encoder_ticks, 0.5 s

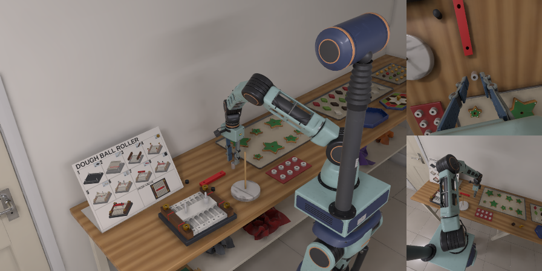R joints -30 56 -41 91 45 50 58, 578 27 57, 1 1 -100, 100 6 1, 35. Torso joints 448. Base. Camera -659 1147 1210, 68 -52 -52, -64 -77 -6
1706,2688,1583,3081,2564,2621,2708,35,448,0,0,2048

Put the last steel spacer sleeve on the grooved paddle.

1717,2711,1603,3079,2580,2594,2697,35,448,0,0,2048
